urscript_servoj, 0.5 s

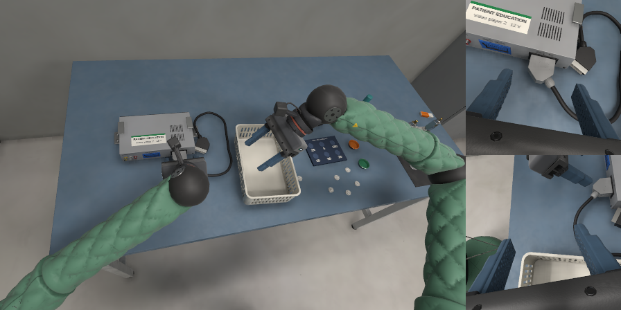R joints 89 54 -69 117 -63 70 -26, 667 -116 234, 1 67 -74, 100 -1 0, 70. L joints 70 35 -60 122 -138 94 60, 769 57 125, 70 -12 -71, -17 -99 0, 70. Torso joints 522. Camera 420 153 785, 41 -32 -85, -39 -91 15
servoj([1.5581, 0.9468, -1.2008, 2.0383, -1.1077, 1.2242, -0.4504]) # right
rq_move(93) # right
servoj([1.2161, 0.6193, -1.0437, 2.1307, -2.4043, 1.6446, 1.0534]) # left
rq_move(93) # left
set_torso([0.522])

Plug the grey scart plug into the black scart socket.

servoj([1.5579, 0.9464, -1.2011, 2.0374, -1.1079, 1.2245, -0.4508]) # right
servoj([1.2485, 0.6268, -1.0089, 2.1878, -2.3476, 1.7147, 1.0767]) # left
